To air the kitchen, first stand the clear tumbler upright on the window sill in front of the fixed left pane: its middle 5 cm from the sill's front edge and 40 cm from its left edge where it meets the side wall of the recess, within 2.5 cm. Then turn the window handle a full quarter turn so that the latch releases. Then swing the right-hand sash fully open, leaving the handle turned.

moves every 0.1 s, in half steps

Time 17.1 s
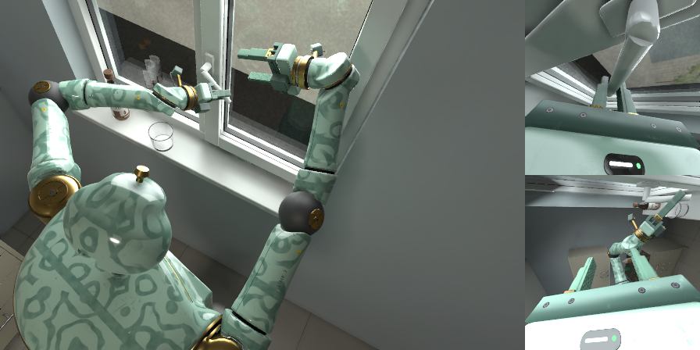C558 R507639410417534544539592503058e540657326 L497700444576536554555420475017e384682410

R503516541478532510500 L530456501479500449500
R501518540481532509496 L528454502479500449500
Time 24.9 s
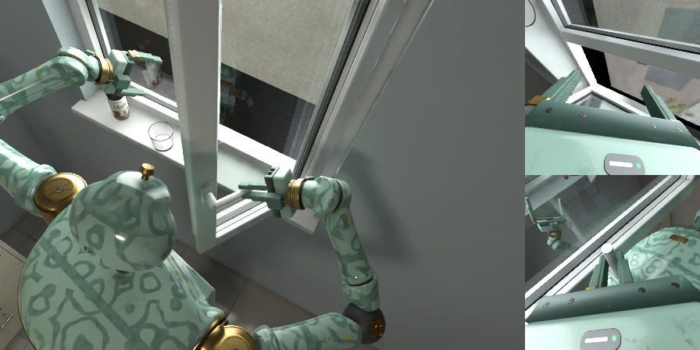C558 R512686352416548525532582453017e580699282 L443685440571551549547415522110e345679376

R549504417499470497500
R547504425499472497500
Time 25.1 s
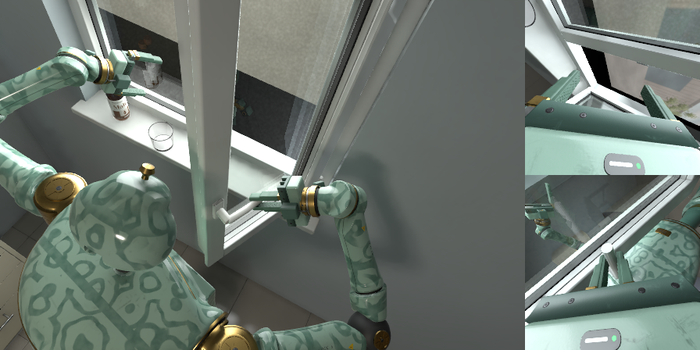C558 R519686344414548516537582457017e581698277 L443685440571551549547414522110e345679376

R543504434499476497500
R537506442499480497500
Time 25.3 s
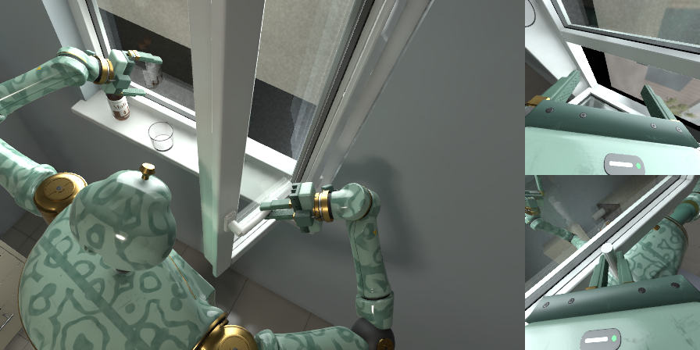C558 R525686339413548509541582460017e582696273 L443685440571551549547415522110e345679376

R530504450499482497500
R524506456499484497500
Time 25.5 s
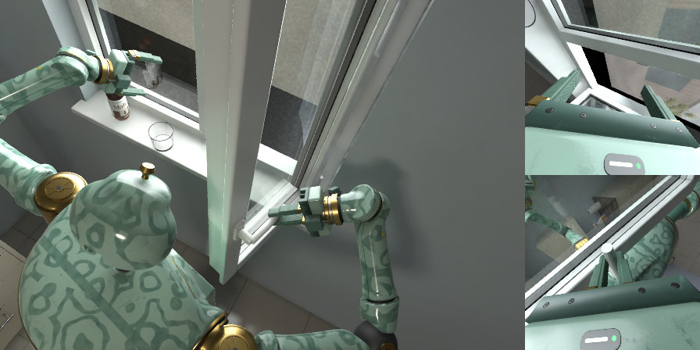C558 R529686336412548503543582463017e583695270 L443686440571551549547415522110e345679376

R517506462499488497500
R513506466499490497500
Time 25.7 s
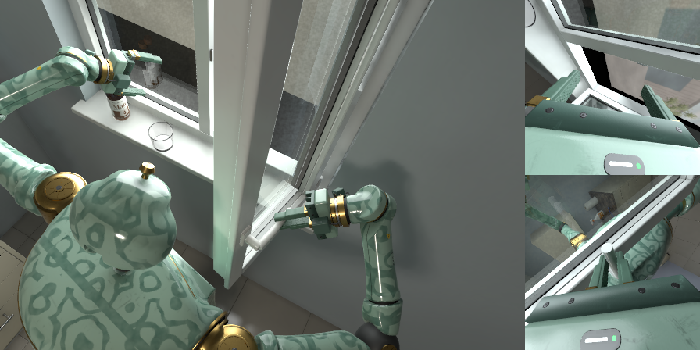C558 R532686334412548500545582464017e583694269 L443686440571551549547415522110e345679376

R504506471
R498506475500496496500 L495496491500500500500
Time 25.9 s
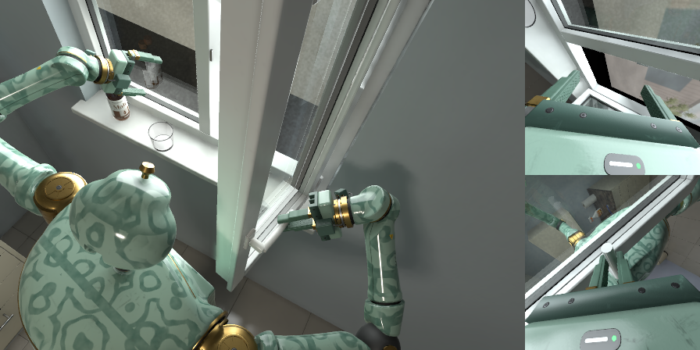C558 R534686333412548498545582465017e583693269 L443686441571552549547415523110e345679376

hold
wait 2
R492506479500498496500
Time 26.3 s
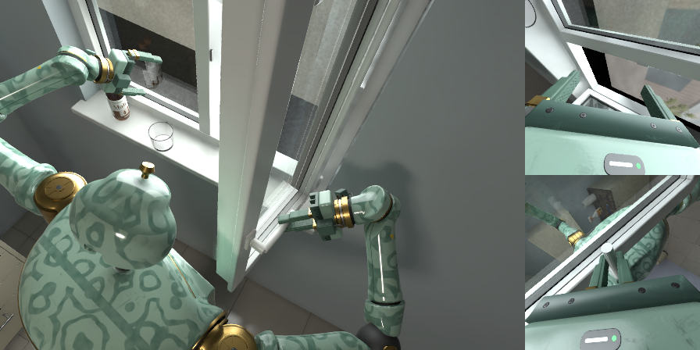C558 R534686332412548498545582465017e584693268 L443686441571552548547415523110e345679376

R496506476500496496500
R498506475
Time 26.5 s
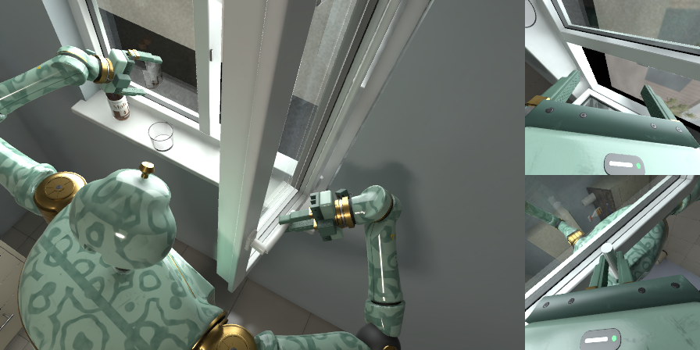C558 R534686332412548497546582466017e584693268 L443686441571552548547415523110e345679376

R498506475502496496500
R501506474502494496500
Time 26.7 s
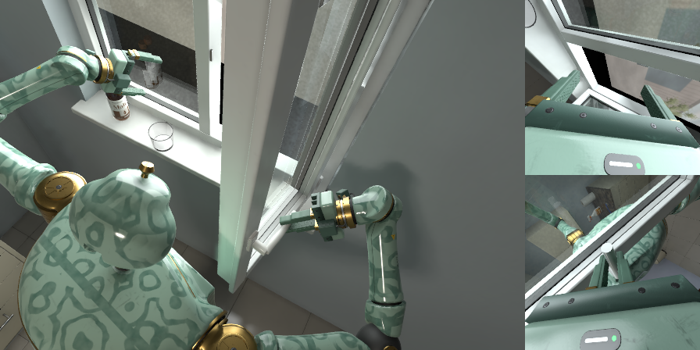C558 R535686332412548497546582466017e584693268 L443686441571552548547415523110e345679376

R504506471
R501498487500500500500
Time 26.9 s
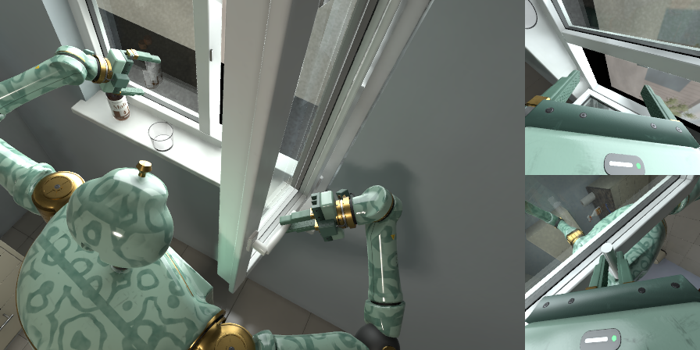C558 R535686332412548497546582466017e584693267 L442686441571552548547415523110e345679376

hold
hold
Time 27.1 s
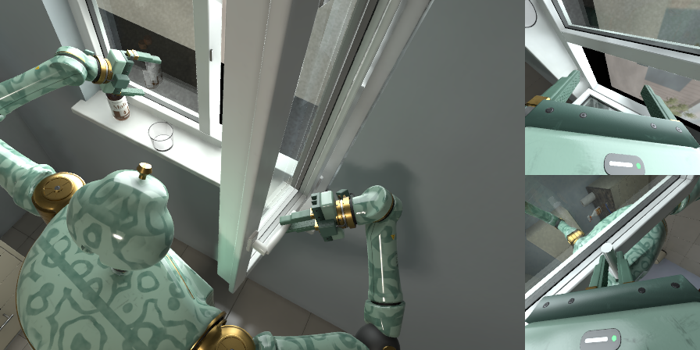C558 R535686332412548497546582466017e583693269 L443685440571552549547415523110e345679376

hold
hold
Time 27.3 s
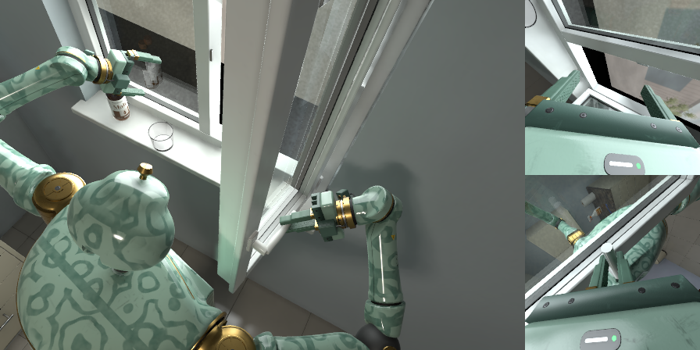C558 R535686332412548497546582466017e584693268 L443685440571552548547415523110e345679376

R502498486
R502498486500500500528
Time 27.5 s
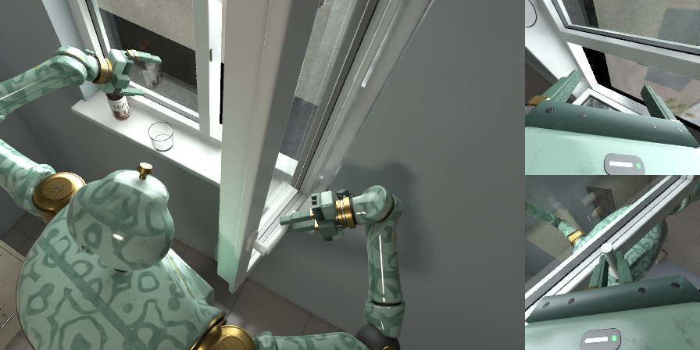C558 R535686332412548497546582466017e584693268 L443685440571552548547415523110e345679376

hold
R503498488
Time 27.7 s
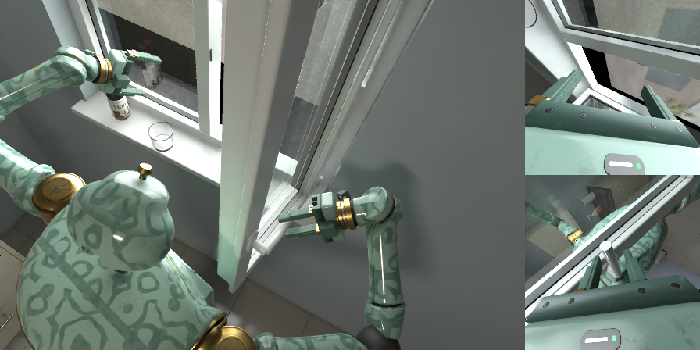C558 R535686331412547497545582466045e584693268 L443685440571552549547415523110e345679376

hold
R501498503500500500503
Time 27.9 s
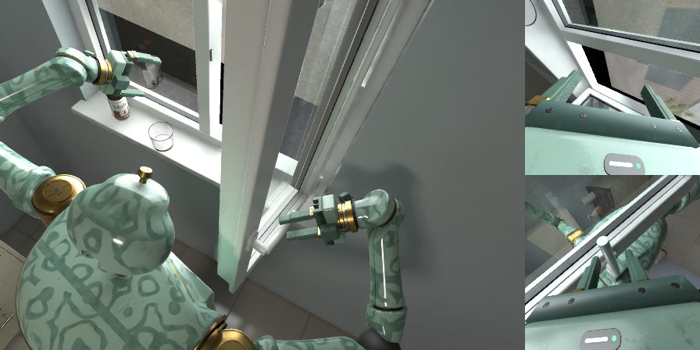C558 R535686330412547497545582466045e584693268 L443685439571551549547415522110e345679376

R506496505 L498502504
R514492502500500500524
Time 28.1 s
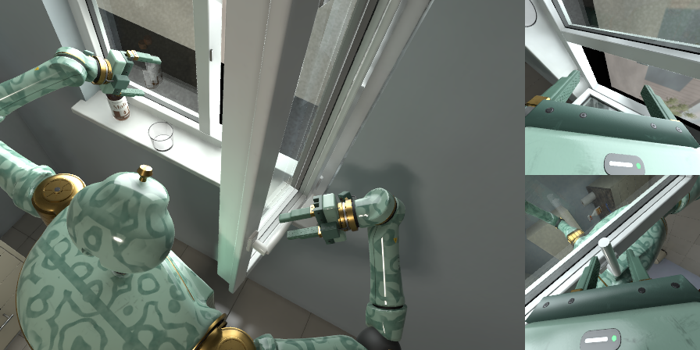C558 R536686331412547497545582466048e584692268 L443685440571551549547415523110e345679376

R528484497
R541476497501500498538
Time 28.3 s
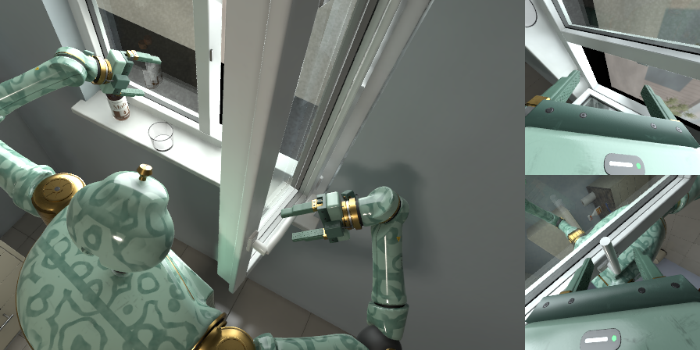C558 R538684331412547497545582466072e584691268 L443685440571551549547415523110e345679376

R553472500 L501498498
R560468503
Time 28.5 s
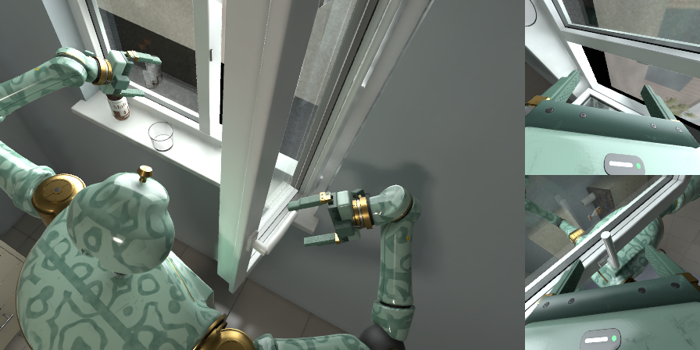C558 R544681330412548497546582466110e584688268 L443685439571551549547415522110e345679376

R557468504
R549472503
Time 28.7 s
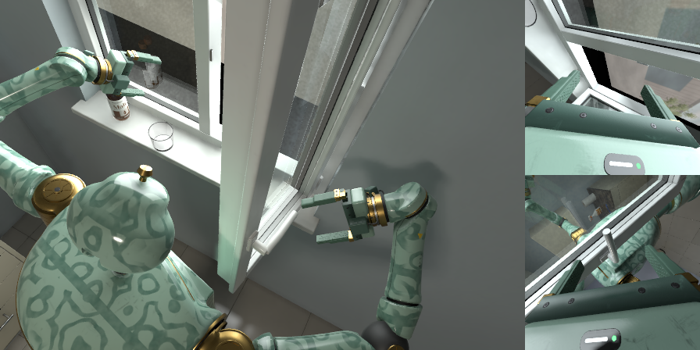C558 R551678331412548497546582466110e584684270 L443685440571551549547415523110e345679376

R533482500
R521488498
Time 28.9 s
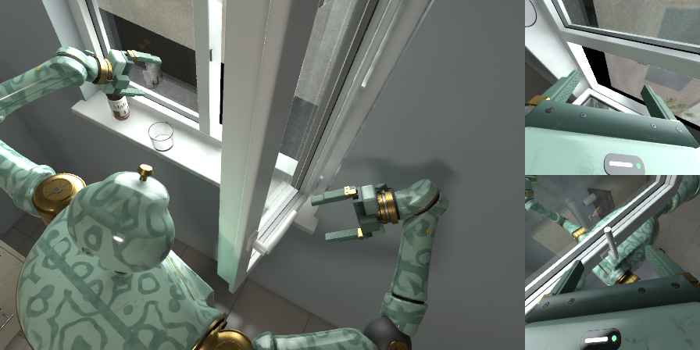C558 R554676331412548497546582466110e584681270 L443685440571551549547415523110e345679376

R510494498
hold
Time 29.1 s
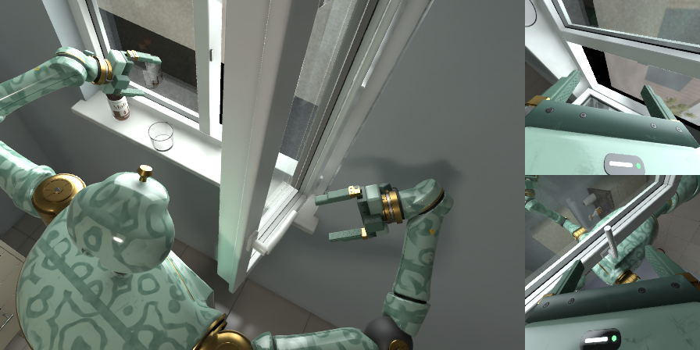C558 R556675331412548497546582466110e584680271 L443685439571551549547415522110e345679376

hold
hold
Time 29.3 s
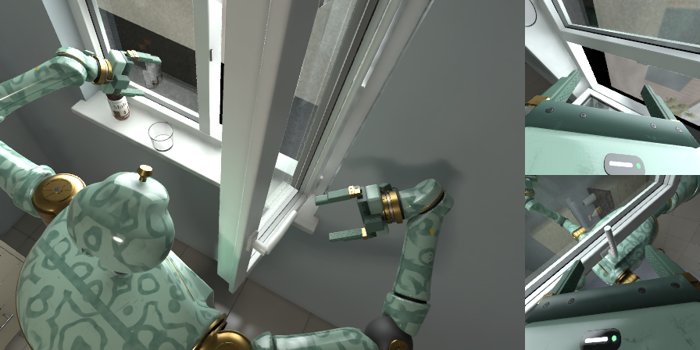C558 R556675331412548497546582466110e584680271 L443685439571551549547415523110e345679376

hold
hold
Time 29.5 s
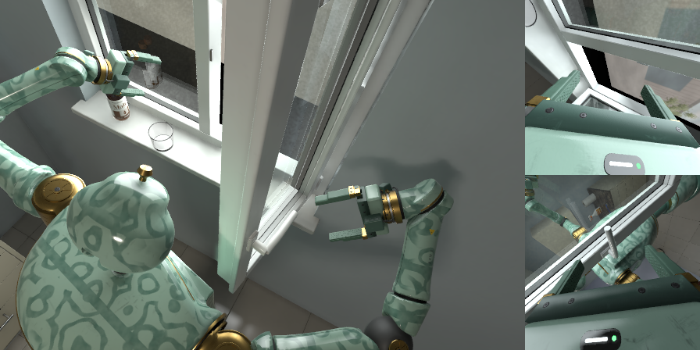C558 R556675331412548497546582466110e584680271 L443685439571551549547415523110e345679376

R500500500
hold
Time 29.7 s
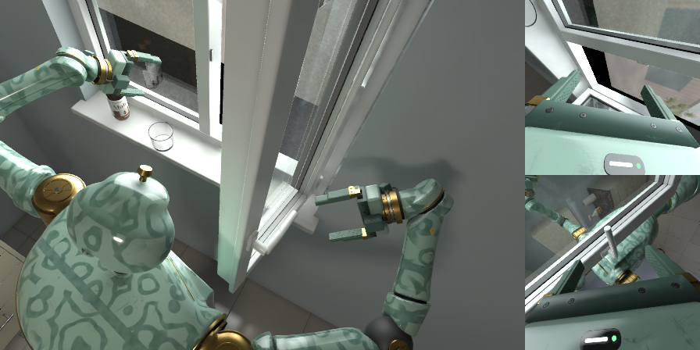C558 R556675331412548497546582466110e584680271 L443685439571551549547415522110e345679376

hold
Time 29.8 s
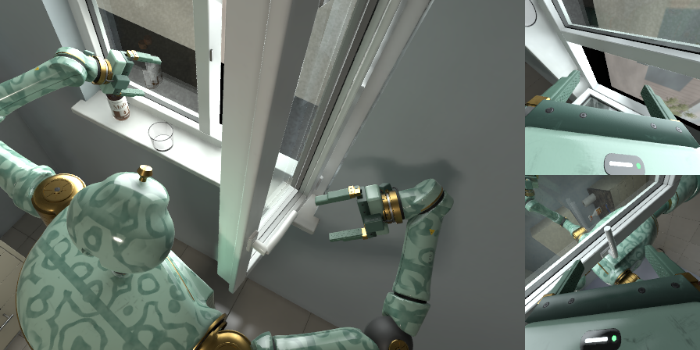C558 R556675331412548497546582466110e584680271 L443685439571551549547415522110e345679376

hold
hold
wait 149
done
